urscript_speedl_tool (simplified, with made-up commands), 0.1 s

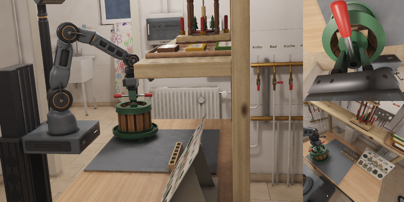R -117 428 1981, 0 100 0, -11 0 -99, 34. Base. Camera 657, -1 22 97, 100 6 0

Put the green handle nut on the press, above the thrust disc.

speedl(in_tool([0.000, 0.000, 0.000, 0.00, 0.01, 0.23]), a=5)
rq_move(121)
set_base([0.000, 0.000, 0.00])
